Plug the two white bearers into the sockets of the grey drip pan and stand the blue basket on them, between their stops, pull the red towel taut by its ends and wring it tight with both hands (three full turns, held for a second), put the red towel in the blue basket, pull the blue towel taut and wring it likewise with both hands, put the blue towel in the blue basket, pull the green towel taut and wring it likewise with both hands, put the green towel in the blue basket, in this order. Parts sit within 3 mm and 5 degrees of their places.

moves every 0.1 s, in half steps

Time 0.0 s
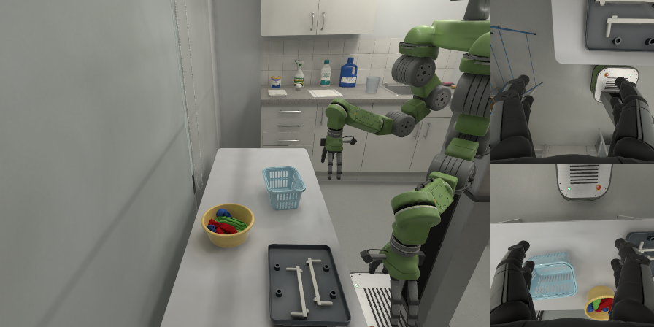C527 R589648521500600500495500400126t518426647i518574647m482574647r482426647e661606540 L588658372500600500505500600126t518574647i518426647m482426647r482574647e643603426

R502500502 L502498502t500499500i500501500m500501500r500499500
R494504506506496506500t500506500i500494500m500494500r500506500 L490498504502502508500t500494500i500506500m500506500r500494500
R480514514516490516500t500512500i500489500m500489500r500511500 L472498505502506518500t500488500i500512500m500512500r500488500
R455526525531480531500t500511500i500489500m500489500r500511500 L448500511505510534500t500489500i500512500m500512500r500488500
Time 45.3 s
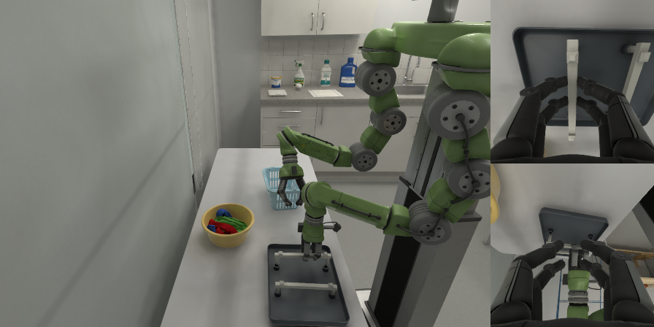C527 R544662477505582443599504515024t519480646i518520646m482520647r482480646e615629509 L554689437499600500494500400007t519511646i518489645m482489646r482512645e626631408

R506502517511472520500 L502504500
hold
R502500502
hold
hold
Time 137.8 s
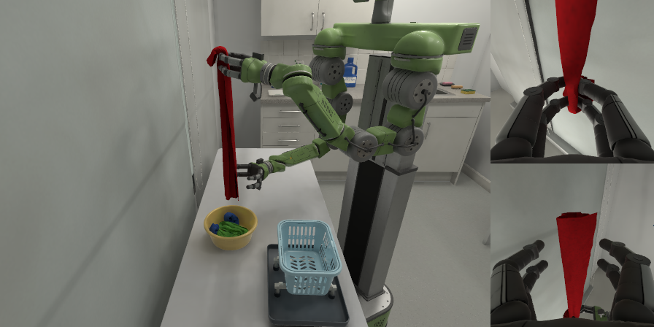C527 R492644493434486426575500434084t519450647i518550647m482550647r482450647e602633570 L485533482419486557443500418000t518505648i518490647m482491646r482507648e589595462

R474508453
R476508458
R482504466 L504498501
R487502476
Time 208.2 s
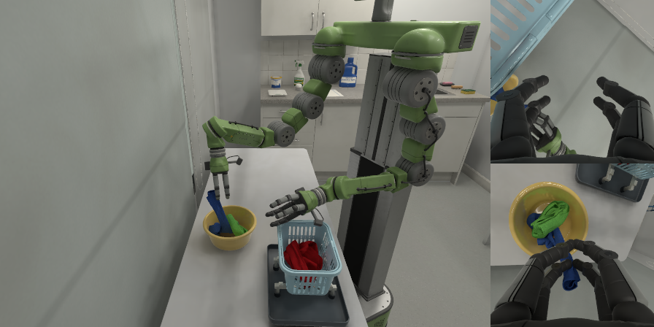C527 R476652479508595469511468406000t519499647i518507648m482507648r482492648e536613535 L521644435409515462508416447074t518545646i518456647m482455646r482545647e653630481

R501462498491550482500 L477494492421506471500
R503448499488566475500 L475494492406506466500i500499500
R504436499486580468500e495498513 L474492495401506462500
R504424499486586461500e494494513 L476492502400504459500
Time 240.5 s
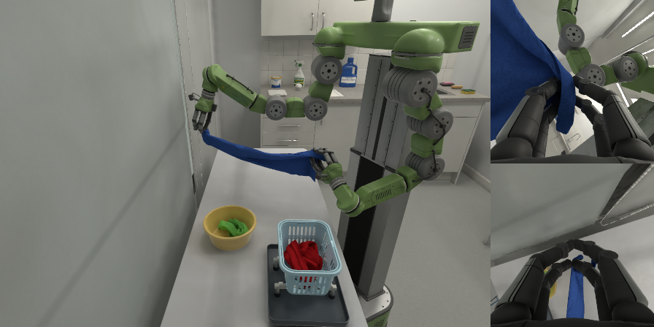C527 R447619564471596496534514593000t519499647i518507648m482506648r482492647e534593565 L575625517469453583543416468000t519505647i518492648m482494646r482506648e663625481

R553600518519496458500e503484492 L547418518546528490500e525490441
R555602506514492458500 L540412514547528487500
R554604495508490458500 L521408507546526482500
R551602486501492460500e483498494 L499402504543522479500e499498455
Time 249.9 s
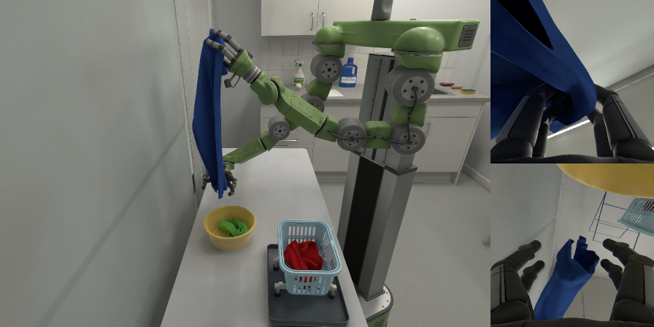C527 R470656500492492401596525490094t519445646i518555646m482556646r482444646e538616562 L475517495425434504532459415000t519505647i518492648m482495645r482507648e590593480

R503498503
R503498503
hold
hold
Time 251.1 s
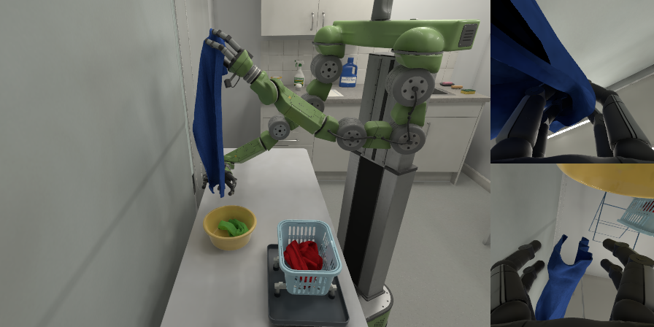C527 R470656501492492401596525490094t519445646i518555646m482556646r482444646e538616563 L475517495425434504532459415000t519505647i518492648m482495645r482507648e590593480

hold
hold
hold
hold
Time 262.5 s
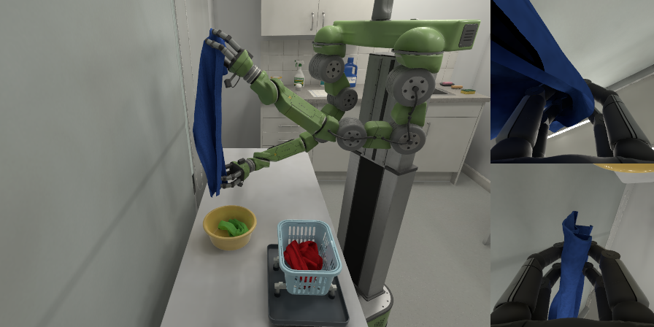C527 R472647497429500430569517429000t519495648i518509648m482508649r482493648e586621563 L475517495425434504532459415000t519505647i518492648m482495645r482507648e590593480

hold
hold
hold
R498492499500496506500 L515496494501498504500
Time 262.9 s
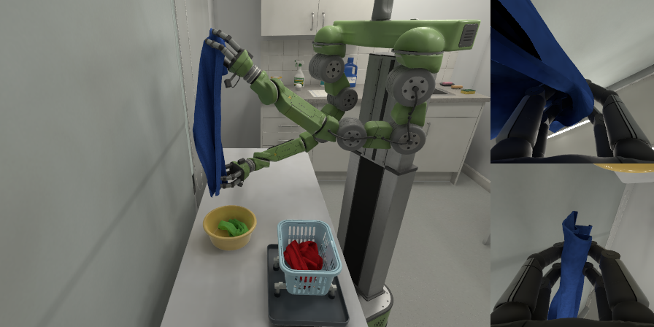C527 R472647497429500430569517429000t519495648i518509648m482508649r482493648e586621563 L475517495425434504532459415000t519505647i518492648m482495645r482507648e590593480

R494488500500490513500 L527492488502494511500
R489480501498484518500 L543488479506490519500
R486472504495480526500e452500492 L557486469510490527500
R485462512495474534500e434496490 L577482461514490534500
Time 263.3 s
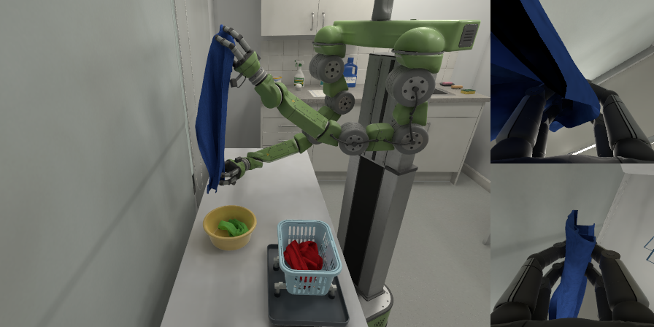C527 R470643497437490423573525437000t519495648i518509648m482508649r482493648e579622561 L483515491434425498541467415000t519505647i518492648m482495645r482507648e592597480

R485454518495472539500e427504496 L594484454515492541500e507522498
R489446526494470542500 L607488452518496546500
R491438531496470543500 L616492453519500551500
R493434533500472542500 L617498454518504553500
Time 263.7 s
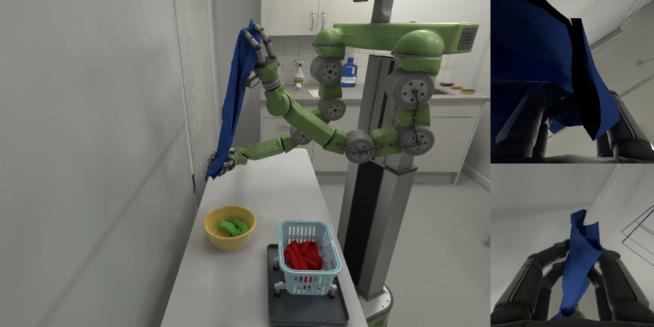C527 R467630503464470412574548453000t519495648i518509648m482508649r482493648e564622562 L508512480464408484550495414000t519505647i518492648m482495645r482507648e598604478

R493432532507474542500 L617506456515510554500
R493426527511476542500 L618512458513514555500m500546459
R490420524517478544500 L619520462508516556500
R485414520525480544500 L618528464504518556500
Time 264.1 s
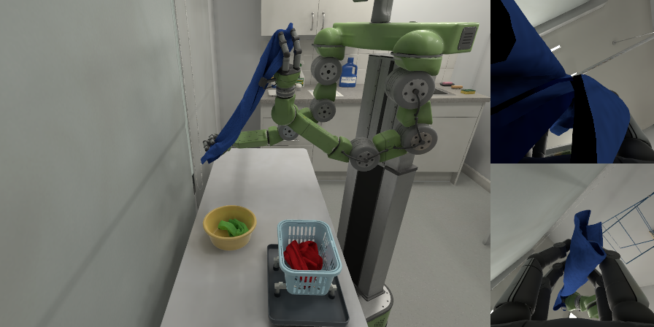C527 R465614509489471405561574471000t519495648i518509648m482508649r482493648e550617564 L533515471499402479538519409000t519505647i518492648m482496645r482507649e602611476

R480406516532484543500 L615536467500520555500
R475394512538492543500 L610548470496520554500
R471384509543498547500 L605560472491518550500m500545460
R468378506543506547500 L592568479486514542500
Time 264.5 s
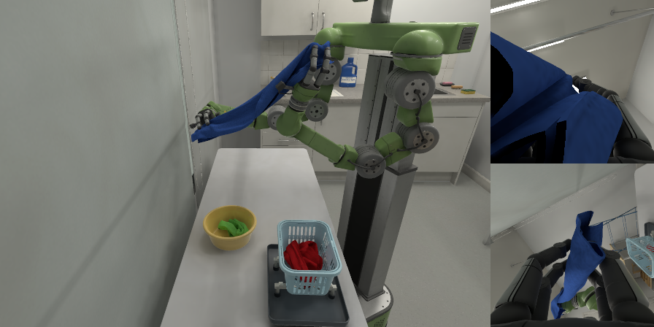C527 R460596512499494400538592495000t519495647i518509648m482508649r482493648e537606567 L553525466526405481519525405000t519505647i518492648m482496644r482507649e607617474

R465376503541512546500 L575576484481508531500r500448450
R465376498535518546500 L558580492477500518500
R463376496529524546500 L540584499475492506500
R467378493522526548500 L525588508475484493500
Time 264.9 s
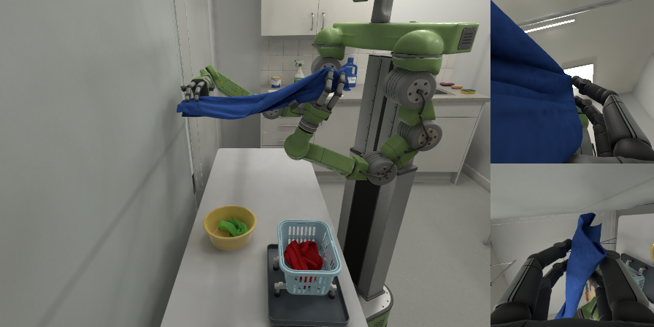C527 R450567512481520404503598520000t519495647i518509648m482508649r482494648e530593567 L566544466537407498517509402000t519505647i518492648m482496644r482507649e616623472

R470378490514524551500 L514594515472478482500
R475380485506518555500 L502598524471472473500
R481380481501514558500 L493602532471468469500
R494382475494504559500 L486604542467466467500
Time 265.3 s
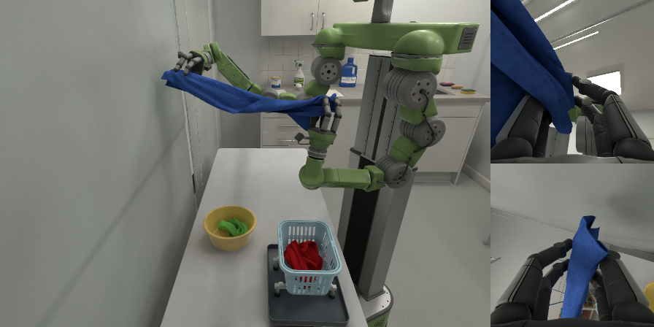C527 R444541509463513408466591526000t519495647i518509648m482508649r482494648e526585565 L565565472514404524536483408000t519505647i518492648m482496644r482507649e630628474

R508384471488494559500 L481604549463464466500
R523394470482484559500 L475600555459466471500e539498516
R538402471476474557500 L468596561455468476500
R548414476471466554500 L461592563451468483500
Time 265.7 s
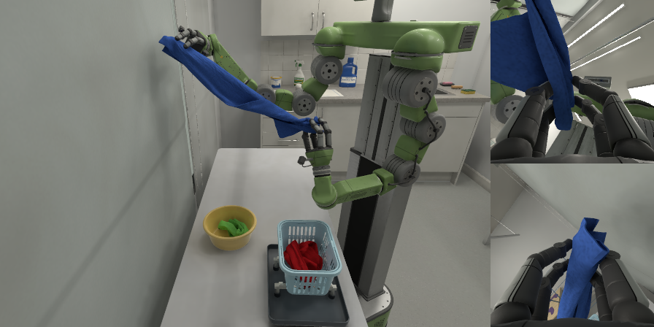C527 R450518502478486403429570507000t519495647i518509648m482508649r482494648e521580563 L558587485486415551549449430000t519505647i518492648m482496644r482507649e639628477

R555426481469460548500 L455590563447470488500
R563442483470458545500m500446450 L449588561442470495500
R567458483471458541500 L444588557439468500500
R572474480478458539500 L439588549434468507500
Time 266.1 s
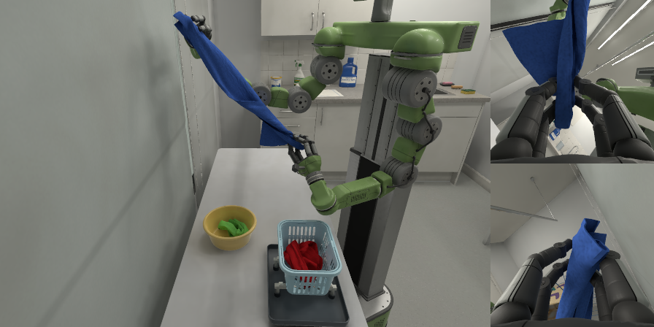C527 R463507499514465407414543471000t519495647i518509648m482508649r482494648e516577560 L546607499469443576560426469000t519505647i518492648m482496644r482507649e638630477

R578486476487458538500 L435586541430468512500
R586496472496460541500 L429584533427468515500
R591502474505466546500 L422582524423470514500
R596502484516476558500 L413574514423470509500
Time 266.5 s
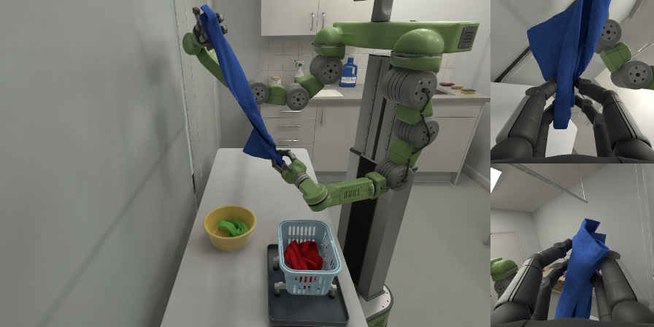C527 R482506494547475415415515449000t519495647i518509648m482508648r482494648e512572555 L529627506455483587568430522000t519505647i518492648m482496645r482507649e632631475

R595500495528490567500 L404562503425468504500
R579504498542512567500 L398550490431462497500
R555510494552534558500 L396540477441454493500
R520518479557560538500 L399538461450446498500
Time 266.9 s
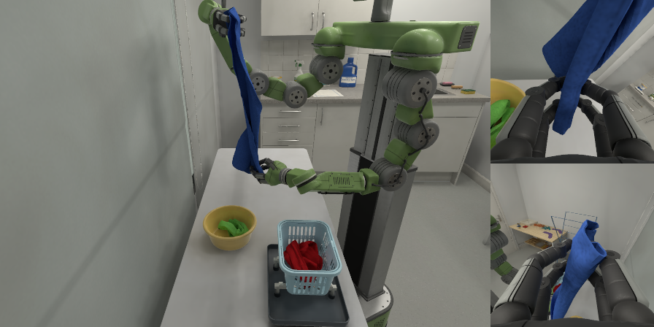C527 R495510492535523409408491462000t519495647i518509648m482508648r482494648e512562554 L507639502432523570553450568000t519505647i518492648m482496645r482507649e626630473

R492522468551580518500 L405536450453442507500
R476518471536592500500 L420530445456444519500
R469510479519596488500 L438520447459450528500
R475502493502586482500 L461510461464460530500
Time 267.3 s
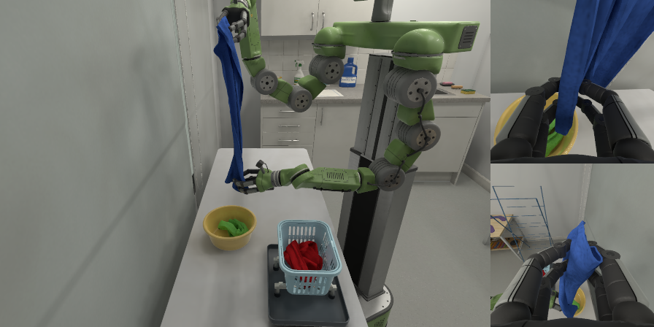C527 R488514487476544414403496525000t519495647i518509647m482508648r482493648e519560547 L491646490409527532527481594000t519505647i518492648m482496644r482507649e625630473

R484496505493570483500e545510467 L478500478469472528500
R492496510491550489500e544506477 L489496490478482522500
R499496510492534491500e532506486 L495494496484490516500
R501498504495518496500e516504491 L499496497493494508500
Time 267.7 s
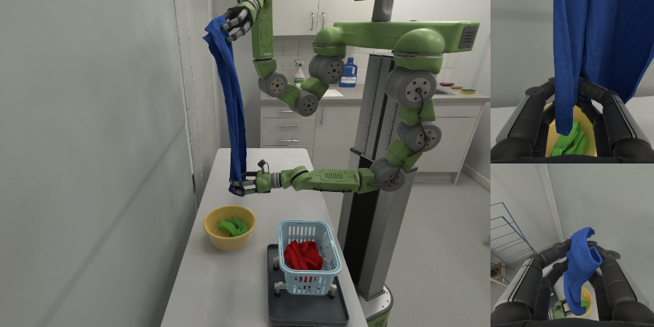C527 R485513489452542423417506555000t519495647i518509647m482508648r482493648e528562542 L488646487403518518518499598000t519505647i518492648m482496644r482507649e626630473

hold
R503498499500500500500
L502500501
hold
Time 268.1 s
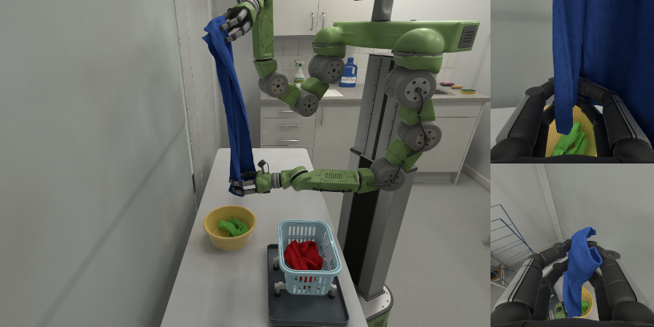C527 R485513489451542423417507556000t519495647i518509647m482507648r482494648e529562542 L488646487403517517517499598000t519505647i518492648m482496644r482507649e626630473

R504498501
hold
hold
hold
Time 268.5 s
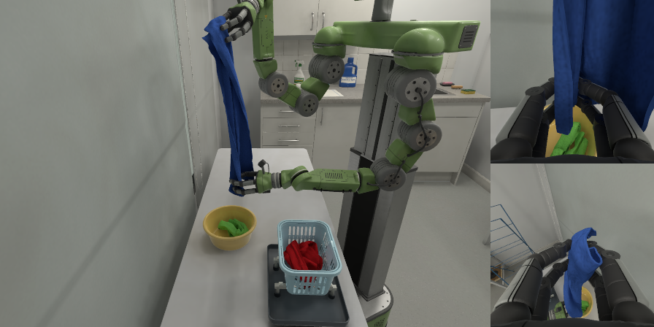C527 R485513489451542423417507556000t519495647i518509647m482507648r482494648e528562542 L488646487403517517517499599000t519505647i518492648m482496644r482507649e626630473

hold
hold
hold
hold
hold
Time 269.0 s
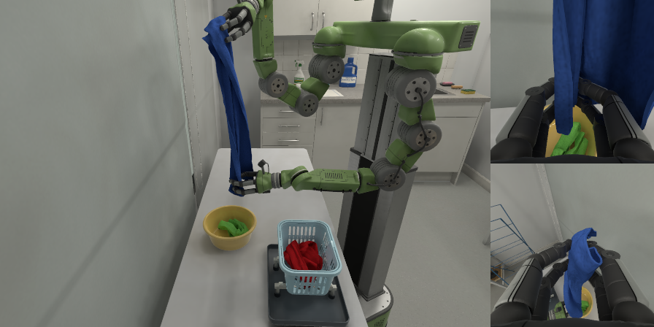C527 R485513489452542423417507556000t519495647i518509647m482507648r482494648e528562542 L488646487403517517517499599000t519505647i518492648m482496644r482507649e626630473

hold
hold
Ri500449455
hold
hold
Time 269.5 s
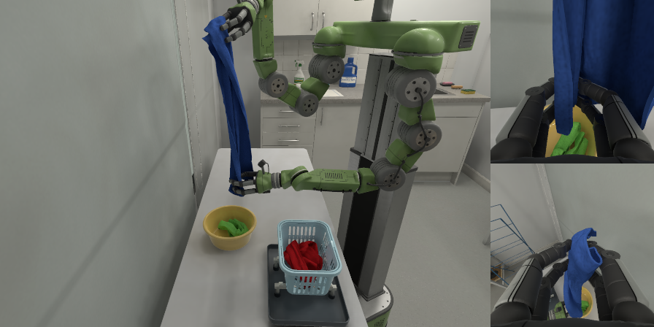C527 R485513489452542423417507556000t519495647i518509647m482507648r482494648e528562542 L488646487403517517517499599000t519505647i518492648m482496644r482507649e626630473

hold
hold
hold
hold
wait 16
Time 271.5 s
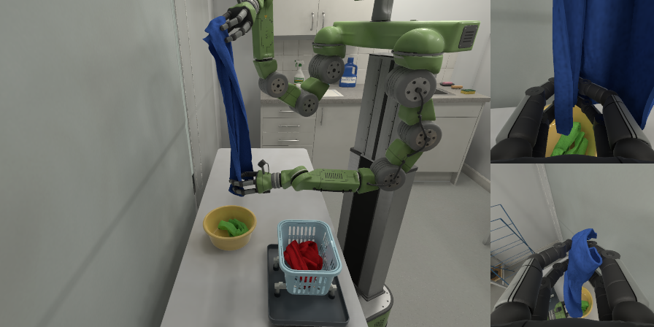C527 R485513489452542423417507556000t519495647i518509647m482507648r482494648e528562542 L488646487403517517517499599000t519505647i518492648m482497644r482507649e626630473

hold
Lt499469478i500547462m500539469r500453459
Lt499499497i500515491m500507496r500483489
Lt500542503i500467502m500459505r500531501
Lt500552501i500445499m500440502r500555497
Lt500555498i500438498m500436499r500561496
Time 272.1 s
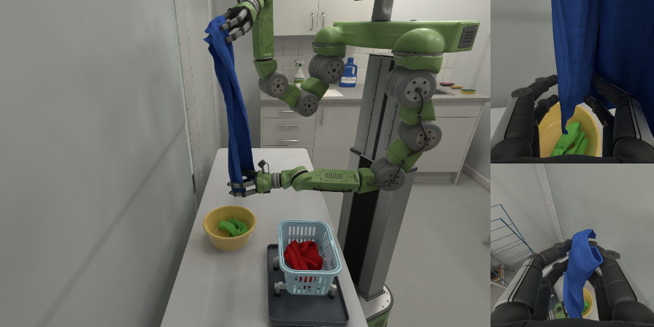C527 R485513489452542423417507556000t519495647i518509647m482507648r482494648e528562542 L488646487403517517517499599071t519546650i518459650m482457650r482540650e626630473

Lt500528496i500464496m500465496r500537496
Lt500510498i500488497m500489498r500513497
hold
Lt500499500r500499500
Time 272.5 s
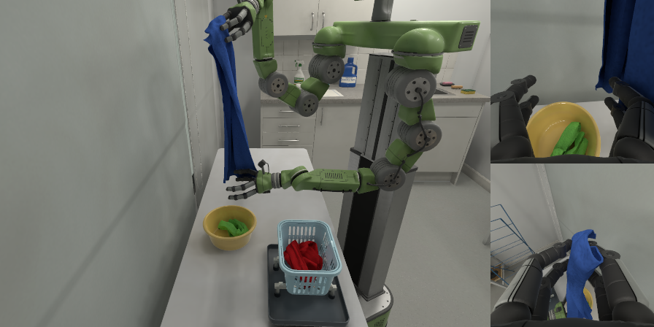C527 R485513489452542423417507556000t519495647i518509647m482507648r482494648e528562542 L488646487403517517517499599111t519564647i518437646m482436647r482564646e626630473

hold
Lm500501500
hold
hold
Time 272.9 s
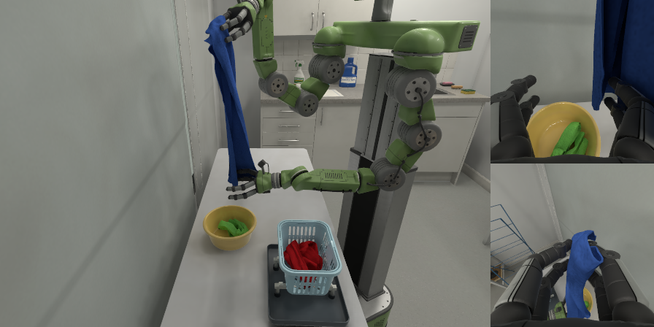C527 R485513489452542423417507556000t519495647i518509647m482507648r482494648e528562542 L488646487403517517517499599110t519563646i518437646m482437647r482563646e626630473

hold
hold
hold
hold
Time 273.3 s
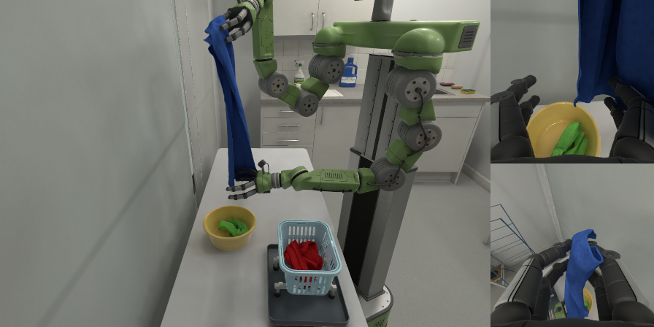C527 R485513489452542423417507556000t519495647i518509647m482507648r482494648e528562542 L488646487403517517517499599110t519563646i518437646m482437647r482563646e626630473

hold
L506498500497500501500
L513498498
L525498496497500501500
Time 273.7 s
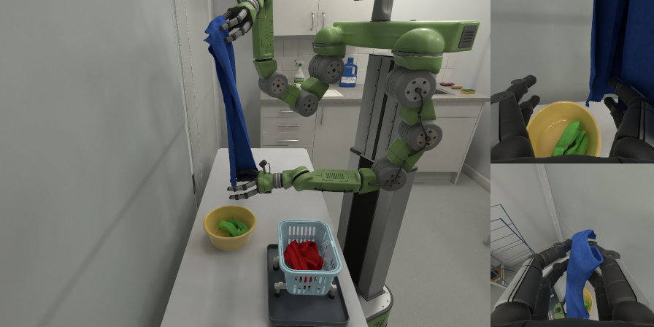C527 R485513489452542423417507556000t519495647i518509647m482507648r482494648e528562542 L489646487403517517517500599110t519563646i518437646m482437647r482563646e627630473

L535498495496500501500
L544500494494498500500
L549498493493498502500
L549498493495500502500
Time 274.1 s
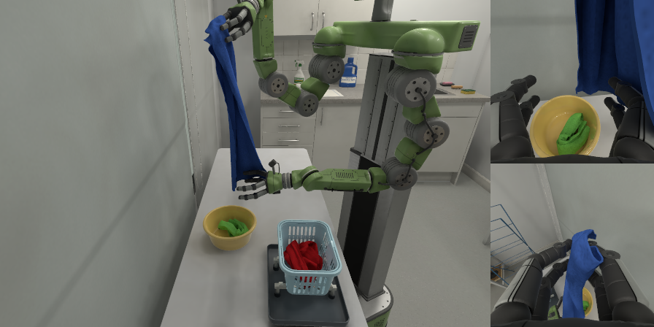C527 R485513489452542423417507556000t519495647i518509647m482508648r482494648e528562542 L499646485403517515516505599110t519563646i518437646m482437647r482563646e635629473

L549498493495500502500
L547500493494498500500
L545498492494498500500
L540498495496498501500
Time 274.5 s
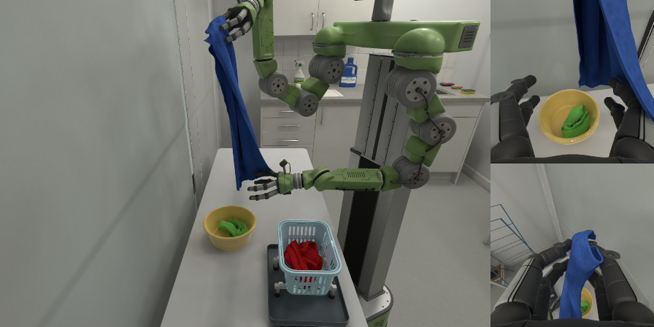C527 R485513489452542423417507556000t519495647i518509647m482507648r482494648e528562542 L508646483403518514515509598110t519563646i518437646m482437647r482563646e645627472

L531498496496500501500
L517498500
L506500500
hold
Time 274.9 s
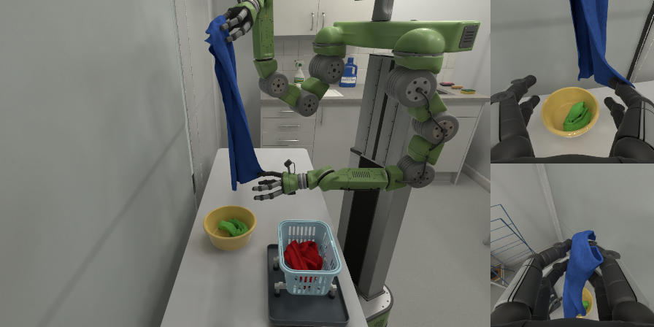C527 R485513489452542423417507556000t519495647i518509647m482507648r482494648e528562542 L511646483403518514516510598110t519563646i518437646m482437647r482563646e649626472

hold
L502498501
hold
hold
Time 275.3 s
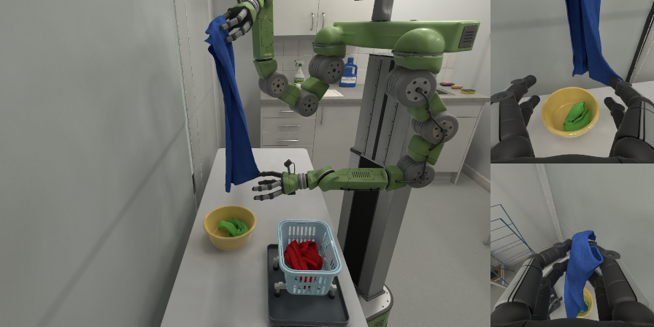C527 R485513489452542423417507556000t519495647i518509647m482507648r482494648e528562542 L511646483403518514516510598110t519563646i518437646m482437647r482563646e649626472

hold
hold
hold
hold
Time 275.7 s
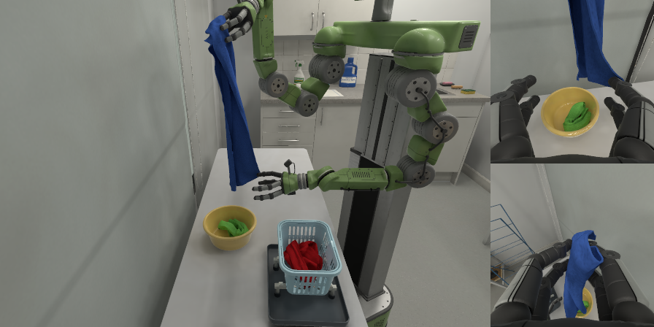C527 R485513489452542423417507556000t519495647i518509647m482507648r482494648e528562542 L511646483403518514516510598110t519563646i518437646m482437647r482563646e649626472

hold
hold
hold
hold
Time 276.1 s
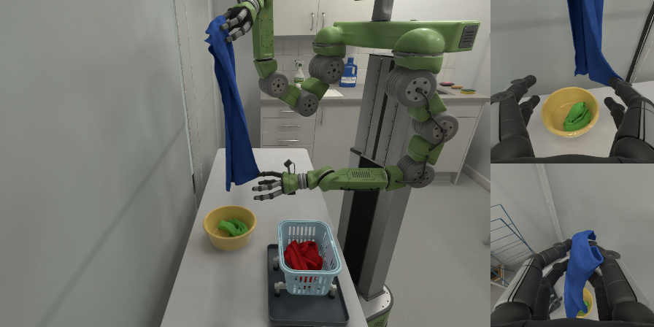C527 R485513489452542423417507556000t519495647i518509647m482507648r482494648e528562542 L511646483403518514516510598110t519563646i518437646m482437647r482563646e649626472

hold
hold
hold
hold
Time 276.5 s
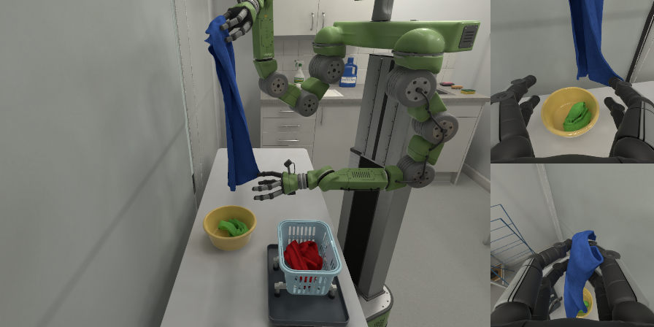C527 R485513489452542423417507556000t519495647i518509647m482507648r482494648e528562542 L511646483403518514516510598110t519563646i518437646m482437647r482563646e649626472

hold
hold
hold
hold
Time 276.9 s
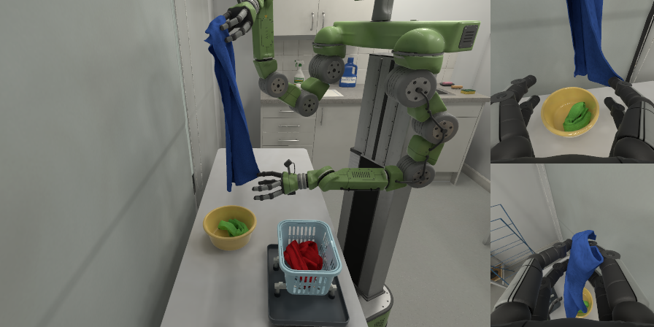C527 R485513489452542423417507556000t519495647i518509647m482507648r482494648e528562542 L511646483403518514516510598110t519563646i518437646m482437647r482563646e649626472

hold
hold
hold
hold
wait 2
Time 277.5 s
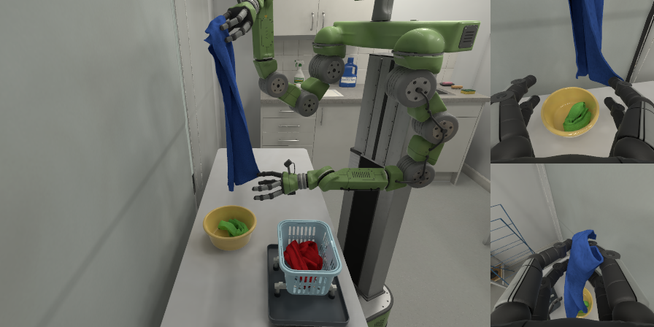C527 R485513489452542423417507556000t519495647i518509647m482508648r482494648e528562542 L511646483403518514516510598110t519563646i518437646m482437647r482563646e649626472

hold
hold
hold
hold
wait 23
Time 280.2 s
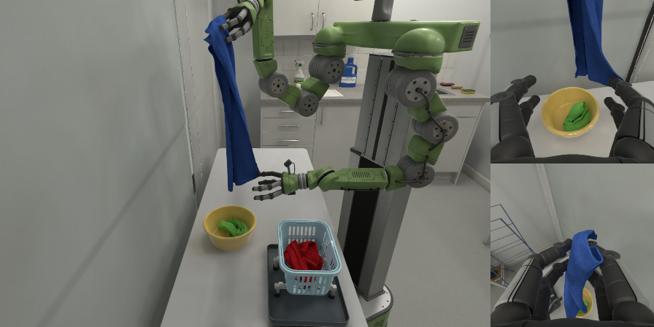C527 R485513489452542423417507556000t520495647i518509647m482508648r482493648e528562542 L511646483403518514516510598110t519563646i518437646m482437647r482563646e649626472

hold
hold
hold
hold
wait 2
